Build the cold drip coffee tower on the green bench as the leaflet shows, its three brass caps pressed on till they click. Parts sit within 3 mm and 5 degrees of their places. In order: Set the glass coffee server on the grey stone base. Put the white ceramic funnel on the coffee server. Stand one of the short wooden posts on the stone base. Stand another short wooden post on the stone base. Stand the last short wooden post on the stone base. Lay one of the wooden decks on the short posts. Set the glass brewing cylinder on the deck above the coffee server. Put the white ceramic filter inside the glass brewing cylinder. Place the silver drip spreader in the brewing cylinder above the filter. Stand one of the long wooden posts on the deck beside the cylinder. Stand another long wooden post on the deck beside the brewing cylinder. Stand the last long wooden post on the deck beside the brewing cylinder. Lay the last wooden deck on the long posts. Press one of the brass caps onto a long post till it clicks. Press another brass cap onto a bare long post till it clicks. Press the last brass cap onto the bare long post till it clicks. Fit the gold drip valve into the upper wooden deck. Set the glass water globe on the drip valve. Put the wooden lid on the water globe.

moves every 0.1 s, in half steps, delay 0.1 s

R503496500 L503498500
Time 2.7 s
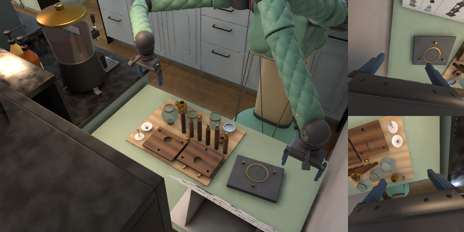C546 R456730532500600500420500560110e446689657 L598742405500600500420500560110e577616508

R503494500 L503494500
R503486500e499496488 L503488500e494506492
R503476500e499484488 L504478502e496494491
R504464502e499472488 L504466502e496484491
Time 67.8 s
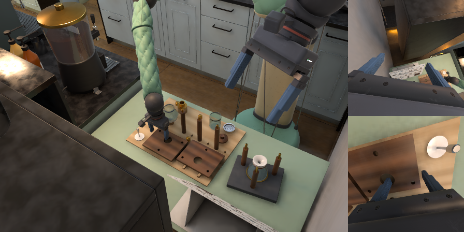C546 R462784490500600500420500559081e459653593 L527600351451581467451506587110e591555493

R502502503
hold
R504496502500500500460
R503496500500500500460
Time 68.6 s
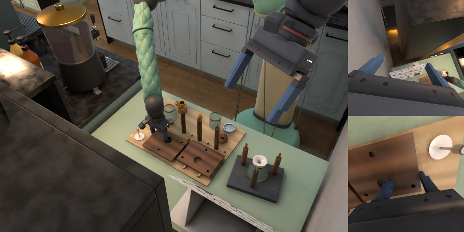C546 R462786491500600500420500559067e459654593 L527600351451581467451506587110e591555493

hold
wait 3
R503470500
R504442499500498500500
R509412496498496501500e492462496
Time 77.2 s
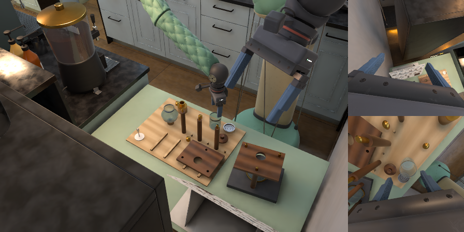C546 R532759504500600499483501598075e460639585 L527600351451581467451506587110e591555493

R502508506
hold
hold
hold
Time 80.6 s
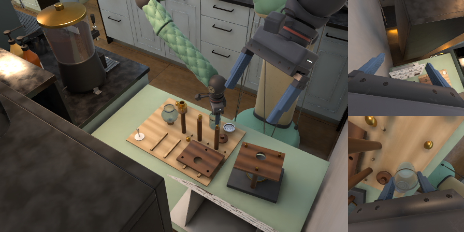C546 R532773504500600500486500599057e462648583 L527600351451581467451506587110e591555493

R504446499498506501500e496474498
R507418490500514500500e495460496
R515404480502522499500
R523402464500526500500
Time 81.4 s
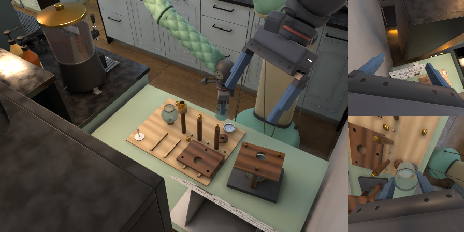C546 R540742489500600500516500599057e465633575 L527600351451581467451506587110e591555493

R545448419500526500500e543490433
R548454416498526501500e551496427
R549460413498528501500
R550466412498528501500
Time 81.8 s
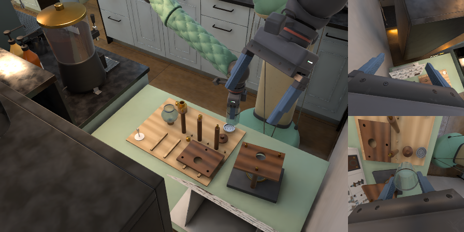C546 R550733471500600500535500594057e475630561 L527600351451581467451506587110e591555494

R550470412498526501500
R549472411500526500500
R549474411499526498500
R547480415497526500500
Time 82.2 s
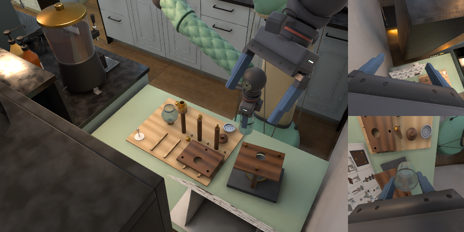C546 R560728452500600501553499585057e487631547 L528600351451581467451506587110e591555494

R545484419498524501500
R539492430498520501500e573518440
R532502442498518501500
R523516459497516500500
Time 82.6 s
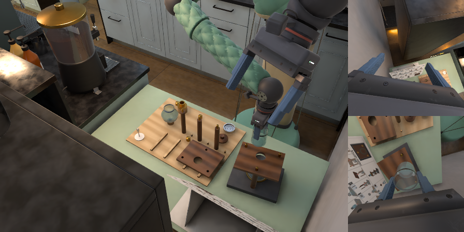C546 R568726437500600501564500577057e498632538 L528601350451581467451505587110e591554494

R514526475499512498500
R504520492500508500500
hold
R500496503
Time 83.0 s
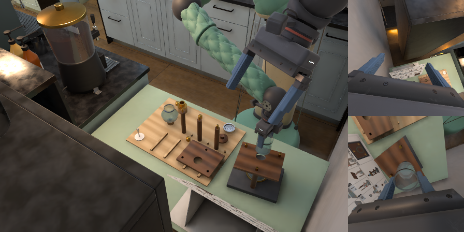C546 R571731432500600501570500571057e505636533 L528601351451581467451506587110e591554494

hold
hold
hold
R498496504
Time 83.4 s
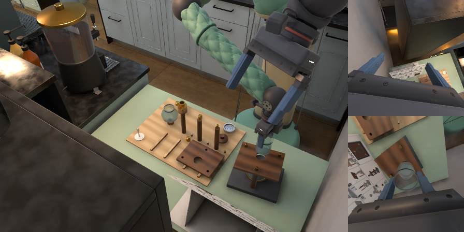C546 R571731432500600500570500571057e505636533 L528600351451581467451506587110e591554494

R496494505
R496494505
hold
hold
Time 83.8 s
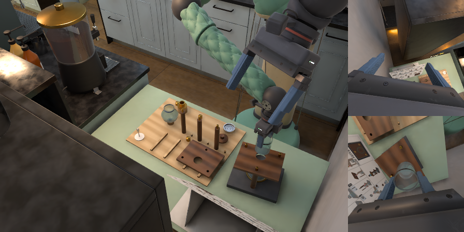C546 R571731432500600500570500571057e504636533 L528601351451581467451506587110e591555494

hold
R501516502
R502532499
R501534502
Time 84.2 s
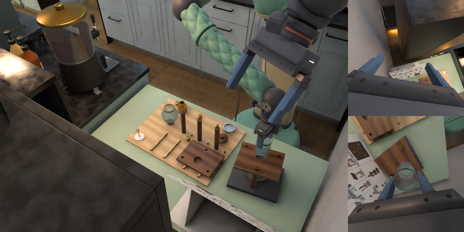C546 R571735432500600501570500571057e506638533 L528600351451581467451506587110e591555494

R500520503
R500516503
R501512504
R501512504
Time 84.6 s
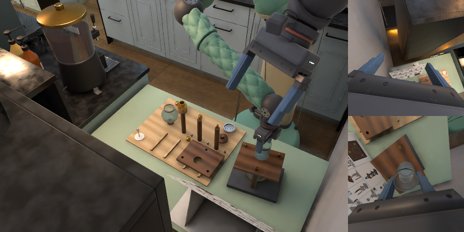C546 R571740432500600501570500571057e506641533 L528601351451581467451506587110e591554494

R500512503
hold
R501500504
hold
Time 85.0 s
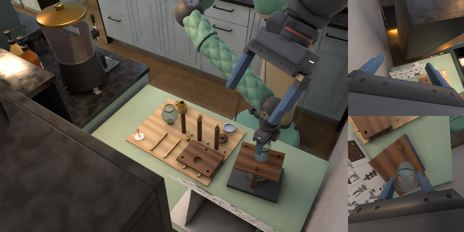C546 R571742432500600500570500571057e507642533 L528600351451581467451506587110e591555494

hold
R501498504500500500517
hold
hold
hold
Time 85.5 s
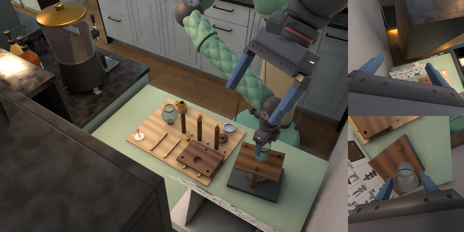C546 R571742432500600501570500571074e507642533 L528600351451581467451506587110e591555494

R500492503
R500470503
R496446505498500501497
R472436515498502501500
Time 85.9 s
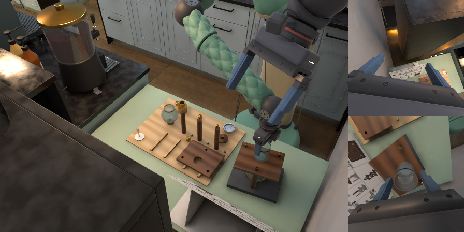C546 R571738432500600500570500571074e506639533 L528601350451581467451506587110e591554494

R442442529500506500500
R419470541500508497494
R403494547500508497500
R400516549500508500497
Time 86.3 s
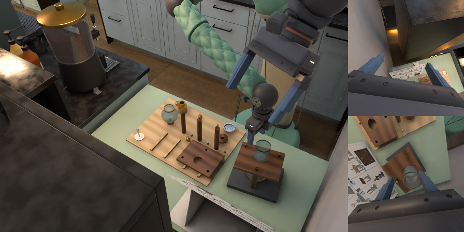C546 R558730438500600500573500568067e492634543 L528600351451581467451506587110e591555494

R400522549501508502494e451512548
R406524547500508500496e455516547
R406522547500508500495e456520549
R407524549500508500500e459522549
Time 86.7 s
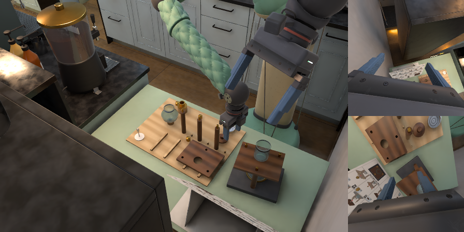C546 R536735448500600500577500564056e480635555 L527601351451581467451506587110e591554494

R404522549500508500496
R403522547500508500500
R402524548500508500496
R403524547500508500500
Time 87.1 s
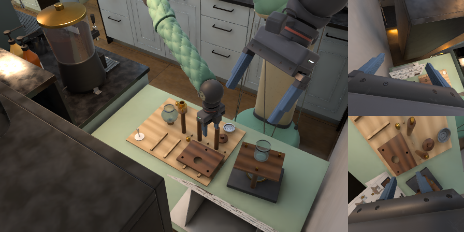C546 R516741457500600500580500559048e470637568 L527600351451581467451506587110e591554494

R405524546501508502497
R403524547501508502500e477518541
R406524548500508500496e479518540
R406522548500508500500
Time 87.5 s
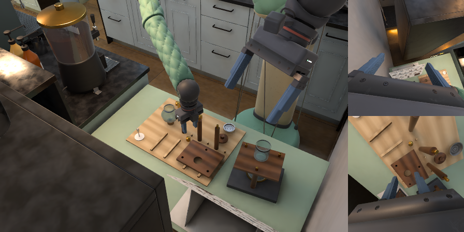C546 R495746467500600500584500554041e462638581 L527600351451581467451506587110e591555494

R406524548500508500496
R403524547500508500500
R405524546501508502496
R407522545501508502500
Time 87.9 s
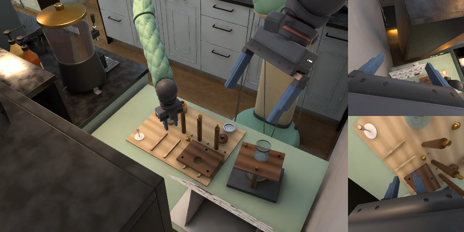C546 R474752477501600500587499549033e457641592 L527600351451581467451506587110e591555494

R407522545498508501497e494522522
R407522545498508501500
R407522545501508502500
R414526544501508502500
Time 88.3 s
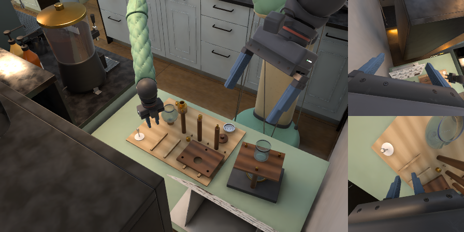C546 R453758486500600500590500544030e454643601 L527600351451581467451506587110e591555493

R420526540500508500500
R442530532500506500500
R459528522
R483516510498502501500
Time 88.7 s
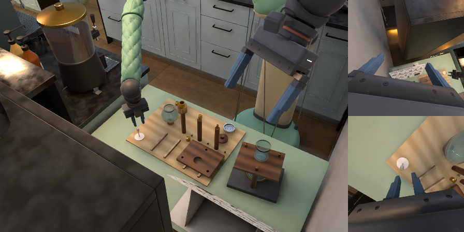C546 R438765494501600500592499540030e453648605 L527600351451581467451506587110e591555493

R495504503
hold
R503494500501500502500
hold
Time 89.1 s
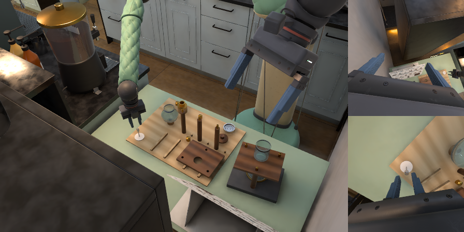C546 R436766494500600500592500539030e453648605 L527600351451581467451506587110e591555493

R504500502
R506520501
R506540498
R504544499
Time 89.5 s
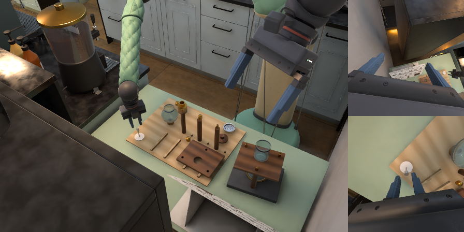C546 R436768494500600500592500539030e454649605 L527600351451581467451506587110e591555493

R504536499
R503518500
hold
R502496503
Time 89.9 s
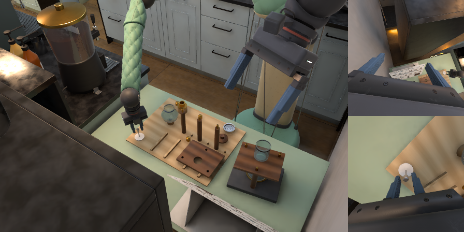C546 R436776494500600500592500539030e456654602 L527601351451581467451506587110e591555493

R504496502500500500494
hold
hold
R503496500500500500494
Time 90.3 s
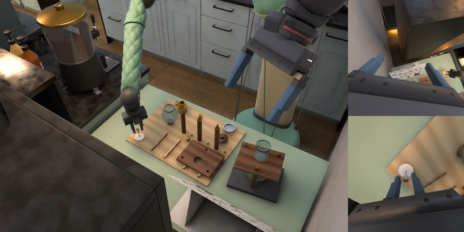C546 R436776494500600500592500539024e456654602 L527600351451581467451506587110e591555493

hold
R503496500498500501494
hold
R502496503501500502496
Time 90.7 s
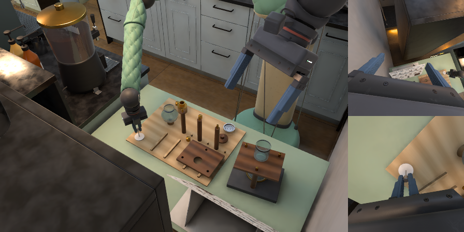C546 R436777494500600500592500539013e456654602 L527600351451581467451506587110e591555493

hold
R503496500500500500496
hold
hold
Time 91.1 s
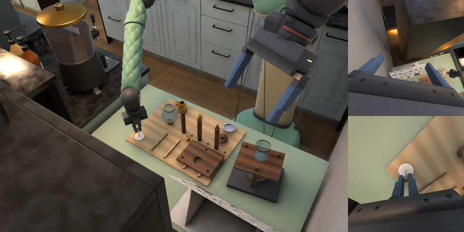C546 R436777494500600500592500539012e456654602 L527600351451581467451506587110e591555493

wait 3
R504494499
R506494498
hold
R503496500
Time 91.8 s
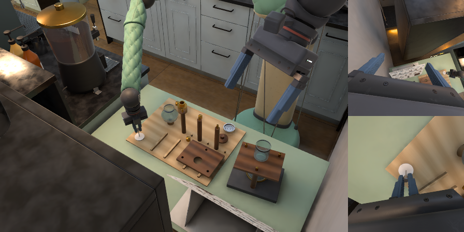C546 R437776494500600500592500539012e456654602 L527600351451581467451506587110e591555493

hold
R503492500
R504470502e506496484
R506444501e500480486
R517418493500502500500
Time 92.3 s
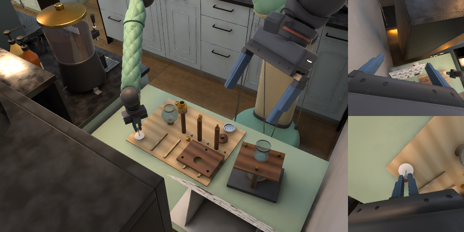C546 R437773494500600500592500539012e455653603 L527600351451581467451506587110e591555493

R534406486500504500500
R553404477500506500500
R566414472502506499500
R579428463502504499500
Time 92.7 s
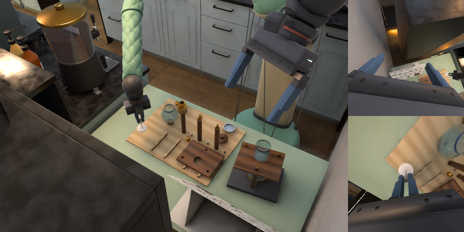C546 R446753490500600500593500536012e452640605 L527600351451581467451506587110e591555493

R587440460500504500500
R593450458501506502500e518488443
R595456457500506500500e522488438
R599462456500504500500
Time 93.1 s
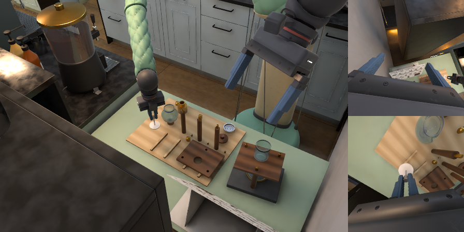C546 R465743481500600500595500532012e454635597 L527601351451581467451506587110e591555493

R599464456500504500500
R600470458500504500500
R601470455500506500500
R599472456500506500500
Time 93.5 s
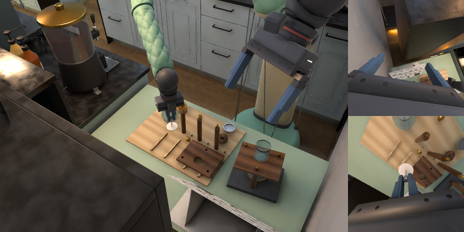C546 R483737472500600500596500530012e457633589 L527600351451581467451506587110e591554494

R599472456500504500500e538502426
R601472455500504500500e541500426
R599470453500504500500e544502427
R599470456500506500500e546506427
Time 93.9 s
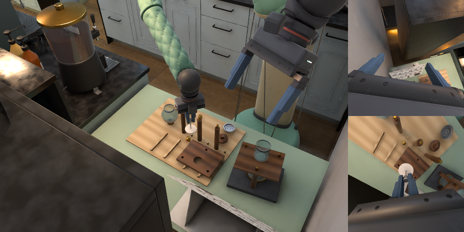C546 R506731462500600500597500526012e465630574 L527600351451581467451506587110e591554494

R599472456500506500500e549506428
R601472455500504500500e554506424
R599472456500504500500
R599470456500506500500
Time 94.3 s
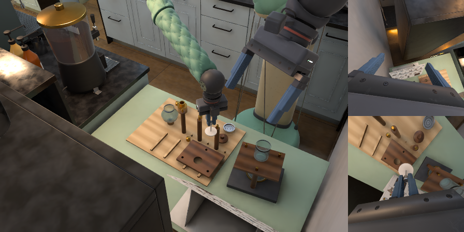C546 R527726452500600500598500522012e475628561 L527600351451581467451506587110e591555494

R599470456
R599472456500504500500
R597472457499506498500
R597470457497506500500
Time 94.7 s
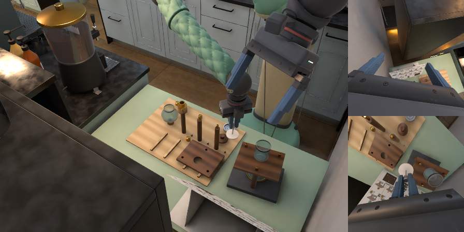C546 R547720442500600500598500518012e486628548 L528600351451581467451506587110e591554494

R594472460498504501500
R583478465500504500500e570506440
R569486470
R556496475500502500500
